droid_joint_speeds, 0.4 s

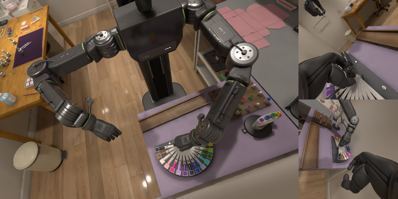R joints 87 90 -84 121 104 -57 -22, 419 -312 211, 0 0 -100, 65 76 0, 6, tips 15 26 91, 15 53 92, 5 37 62, -8 34 56, -18 33 50. L joints 81 13 -100 66 120 -54 -62, 530 -50 70, -1 1 -100, 20 98 1, 20, tips 12 -22 105, 20 -55 105, 5 -55 105, -9 -36 47, -18 -35 43. Torso joints 694. Base. Camera 684 -107 809, -51 -2 -86, 30 93 -20

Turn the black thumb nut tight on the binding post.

[0.00, 0.00, 0.00, -0.01, 0.01, 0.00, -0.01, 0.93, 0.000, 0.000, 0.000, 0.000, 0.000, 0.000, 0.000, 0.000, 0.000, 0.000, 0.000, 0.000, 0.000, 0.000, 0.000, 0.84, -0.23, -1.25, 0.67, -1.09, 1.30, 3.00, 0.65, 0.000, 0.005, 0.000, 0.000, -0.005, 0.000, 0.000, -0.006, 0.000, 0.001, 0.004, 0.017, -0.001, 0.004, 0.013, -0.001, 0.000, 0.000, 0.000]
